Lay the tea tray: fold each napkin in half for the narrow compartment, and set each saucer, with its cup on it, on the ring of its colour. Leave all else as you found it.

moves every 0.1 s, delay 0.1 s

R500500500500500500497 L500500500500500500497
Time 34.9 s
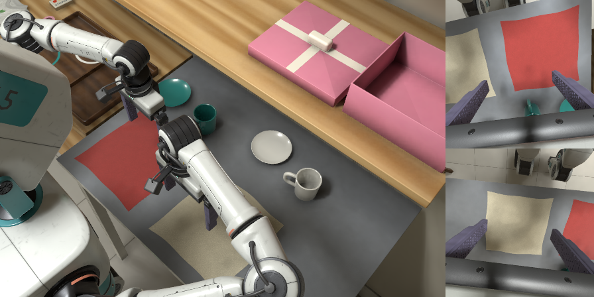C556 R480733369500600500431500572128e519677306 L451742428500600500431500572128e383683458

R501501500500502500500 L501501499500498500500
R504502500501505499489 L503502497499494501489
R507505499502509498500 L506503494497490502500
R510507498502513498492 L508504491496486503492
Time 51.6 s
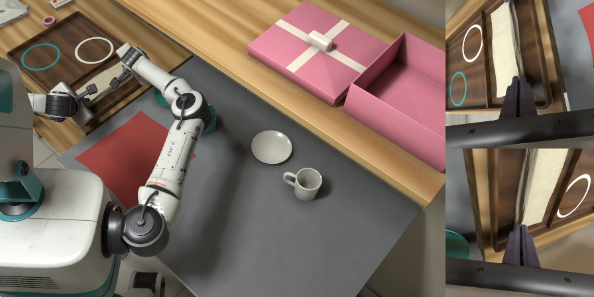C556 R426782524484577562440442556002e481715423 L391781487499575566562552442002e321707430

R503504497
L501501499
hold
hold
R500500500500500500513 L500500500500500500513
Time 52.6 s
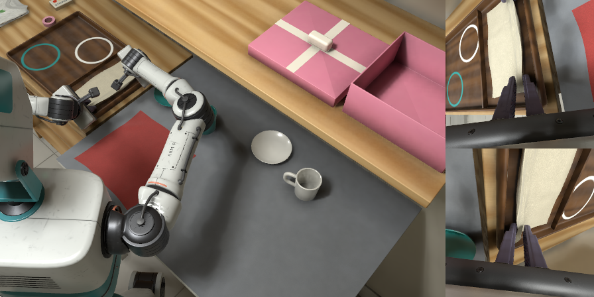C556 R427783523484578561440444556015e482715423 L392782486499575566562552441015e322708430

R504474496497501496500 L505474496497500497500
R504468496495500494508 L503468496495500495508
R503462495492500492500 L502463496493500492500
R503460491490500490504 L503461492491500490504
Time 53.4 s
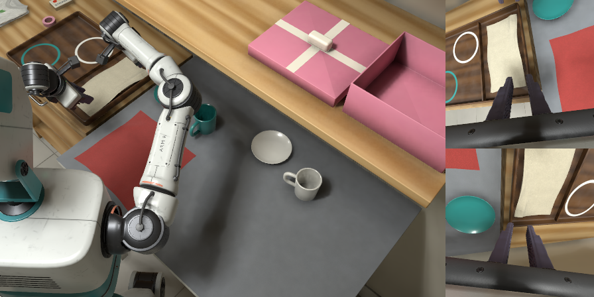C556 R433758510505590543430472566027e475699422 L398758473517585550570525434027e313698426

R518502449492501492500 L516503450493501493500
R518504449492501492500 L516503450493501493500
R518505449493501493500 L516504451493501494500e502497500
R517508451493502493503 L516507453493501494503
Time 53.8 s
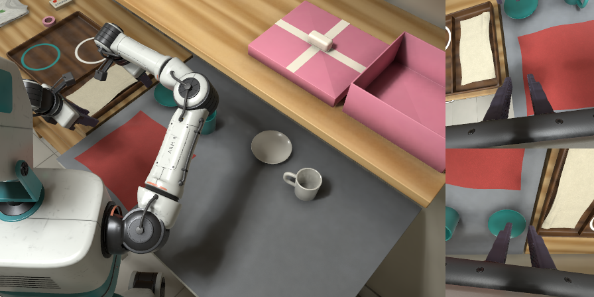C556 R440759488516593533429488569032e485693417 L405758451527587541571511431032e311698425

R516514454493501494500e515493490 L515512455494501495500
R514520458495501496500 L514518459496500496500
R513525463497501498500 L513524464497500498500
R512529468498501499500 L511528469
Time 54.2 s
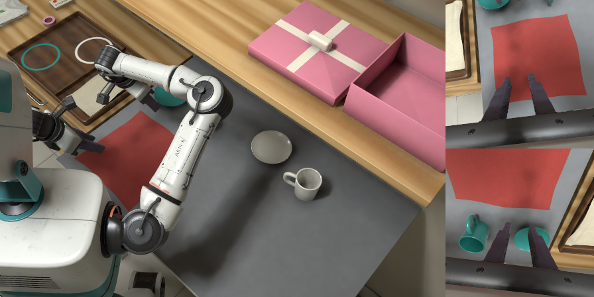C556 R447765468523594526429498570035e493690412 L411765432533588535571501430035e315699426

R509527475498500499500 L508526476499501499500
R506521482 L506520483
R502512490 L503512490
hold
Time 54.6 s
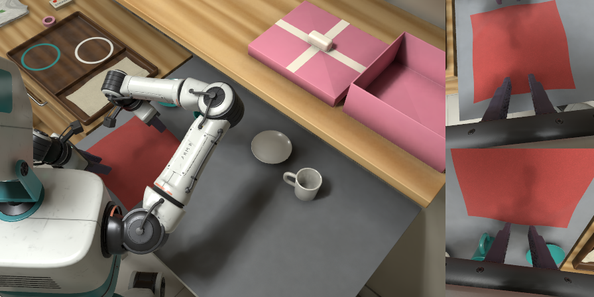C556 R450775459525594525429500570035e499693410 L414775422534588534571500429035e323703430

hold
R500500500
R500502500 L500502501
R500510500 L500510501500499501500
R500518500 L500519500
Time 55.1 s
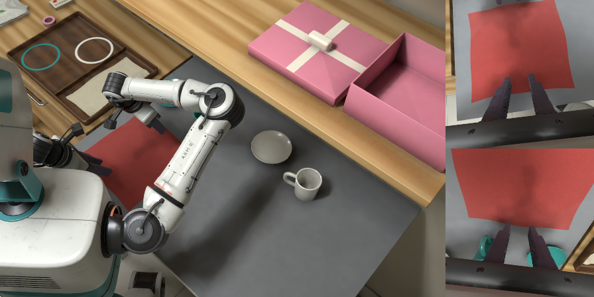C556 R450776458524594524429500571035e499694410 L414775422534588534571500429035e324704430

R501522501 L500523500
R500523501500499501500 L500523500e505512502
R500519500 L500519500e502508502
R500514499500500500489 L500514500500500500489
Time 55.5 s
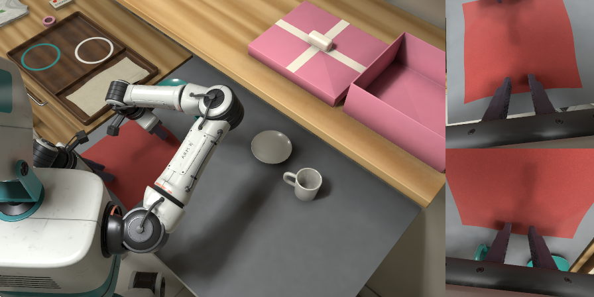C556 R450785459524594524429500570035e499698412 L414784422533588534571500430035e326709431

R500507500 L500507500
R500503500500500500478 L500504500500499500490
L500504501500499500490
R500503501500500501493 L499504501499500500490
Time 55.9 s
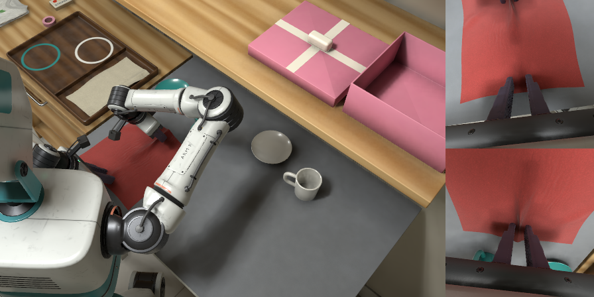C556 R450788458524594525429500570014e498700412 L415787422533588535572500430025e327711432

R500503501500500501493 L499504501499500501490
hold
hold
L499504501499500500492
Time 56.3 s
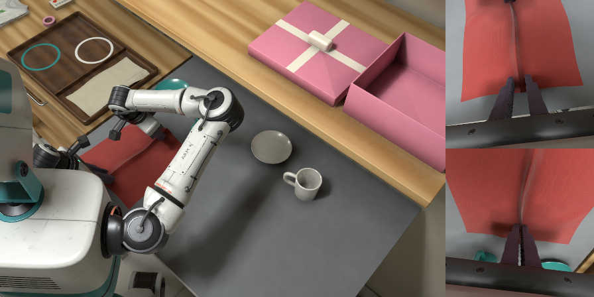C556 R450788458524594525429500570005e499700412 L415787422533588535572500430016e327711432

L499504501500500500492
L500504500500500501495
hold
hold
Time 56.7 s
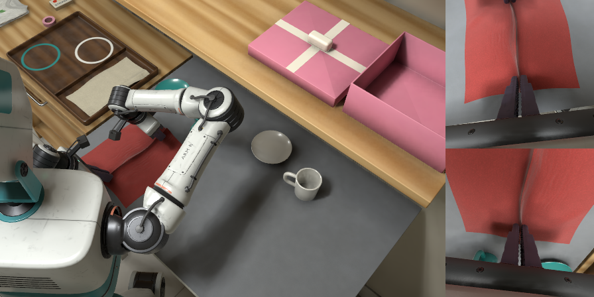C556 R450788458524594525429500570005e499700412 L415787422533587535572501430006e327711432

L499504500499500500500
hold
L500504500
hold
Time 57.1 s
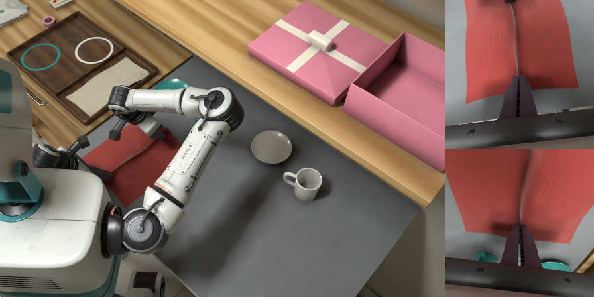C556 R450788458524594525429500570005e499700412 L415787422533588535572500430002e326711432

hold
R499502501 L500502500
R499500501 L500501500
L500500500
R500499501500500500495 L500499500
R500492500 L500493500
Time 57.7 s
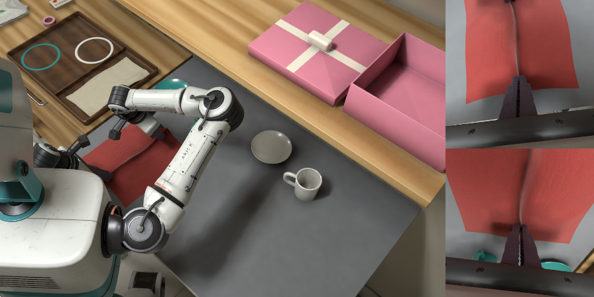C556 R450788458524594524429500570004e499700412 L415787422533588534572500430002e326711432

R500483500 L500484500
R500473500e500484494 L499473501
R500466501 L499466501
R499462502 L499462501
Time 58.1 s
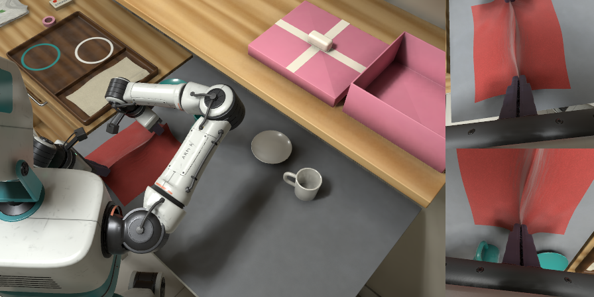C556 R450779459524594525429500570002e499696411 L414778423533588534572500430002e325707431

R499461503 L499461503e493476492
R498461505 L498461505e491477491
R496462507 L497462507e489480491
R494463511 L495464511
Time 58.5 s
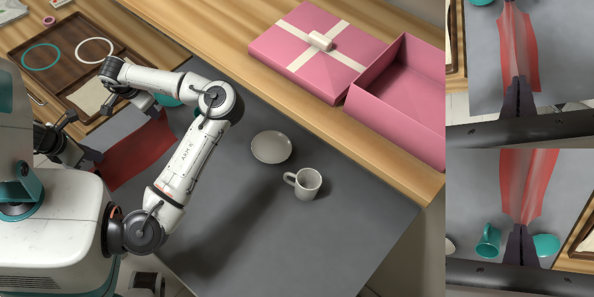C556 R449762460524594524429500570002e499689407 L414761424533588534572500430002e322697428

R493466513 L493466514
R494473512 L493473513
R495481510 L495481510
R497491505 L498490506
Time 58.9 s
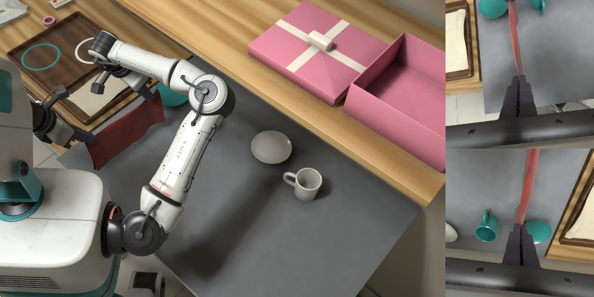C556 R447748465524594524429500570002e494684408 L411748429533588534572500430002e316692424

R499498502
L500500500
hold
hold
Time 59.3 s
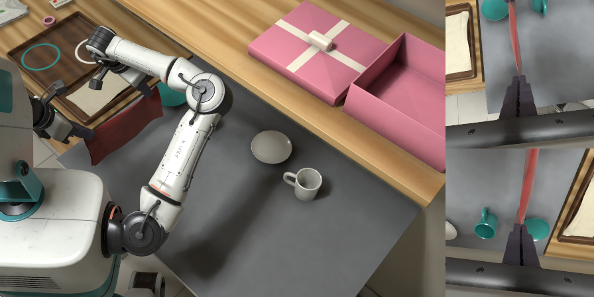C556 R446747466524594525429500570002e493683408 L411746430533588534572500430002e315691424

hold
hold
hold
hold
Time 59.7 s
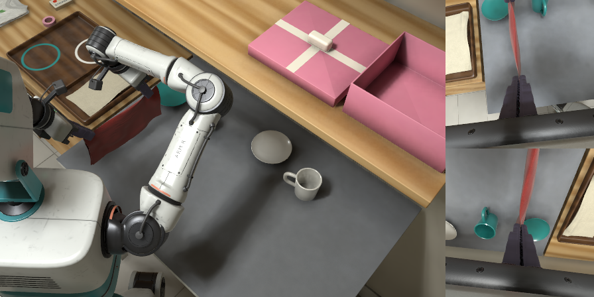C556 R446747466524594525429500570002e493683408 L411746430533588534572500430002e315691424

hold
hold
hold
hold
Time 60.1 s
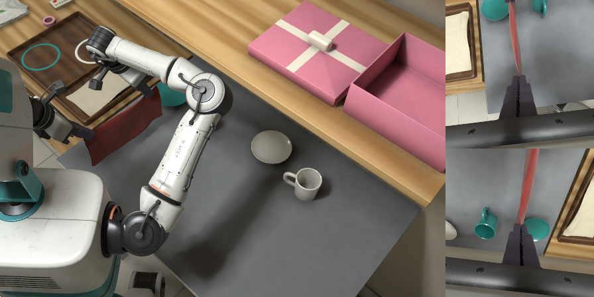C556 R446747466524594524429500570002e493683408 L411746430533588534572500430002e315691424

hold
hold
hold
hold
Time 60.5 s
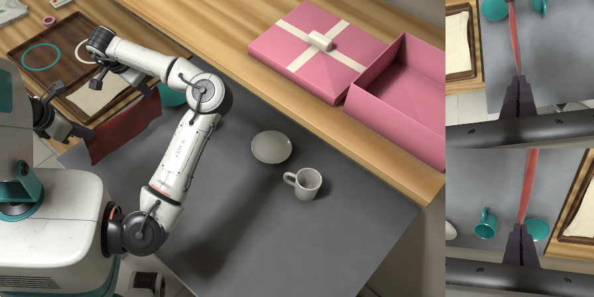C556 R446747466524594524429500570002e493683408 L411746430533588534572500430002e315691424

hold
R497499507501500502500 L497500506501500501500
R494499514503499503500 L494500514502500502500
R490500522505499505500 L490500523503500503500
R486500530507500506500 L486500530504500504500
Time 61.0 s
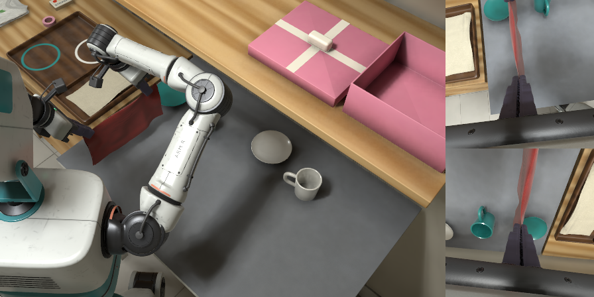C556 R445747468522594526429498570002e492684409 L410746432532588535571502430002e314692423

R482500538508500508500e492505507 L482501537505500505500
R479501544510499510500 L480501543506499506500
R479500547511499511500 L479500546506499506500
R478500547511499511500 L479500546507499507500
